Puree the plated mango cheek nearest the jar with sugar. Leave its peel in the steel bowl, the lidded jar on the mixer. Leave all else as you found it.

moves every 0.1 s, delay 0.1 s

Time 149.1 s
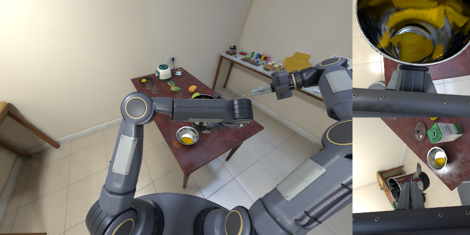C546 R593584373429561535554579470002e596553284 L544615352484584552596500528027e474563322 E506546

B516574456
B516572456
B515570457
B514566460
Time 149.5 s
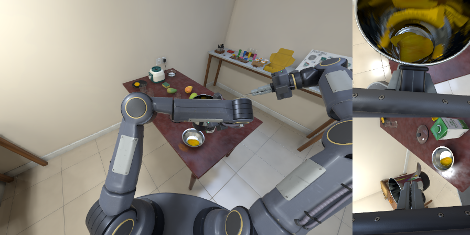C546 R594584373429561536554579470002e596553283 L544615352484584552596500528027e474563322 E506546

B512561463
B512559464
B511554467
B510550470
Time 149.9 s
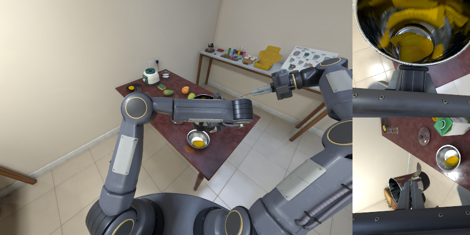C546 R594584373429561536554579470002e599553284 L544615352484584552596500529027e476563320 E506546

B509543474
B508539477
B506532480
B505527484
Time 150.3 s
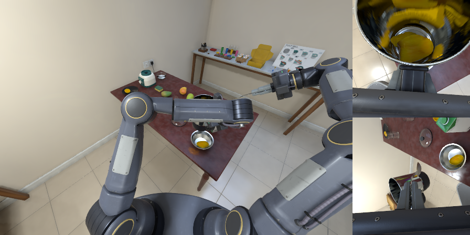C546 R594584373429561536554579470002e598553283 L544615352485584552596500528027e476563321 E506546

B504521487
B503514492
B501507495
B501503499
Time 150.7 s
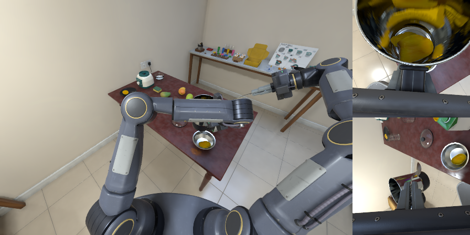C546 R594584373430561536554579470002e597553283 L544615352485584552596500528027e475563321 E506546

B503505499
B508511499
B513517498
B517523498
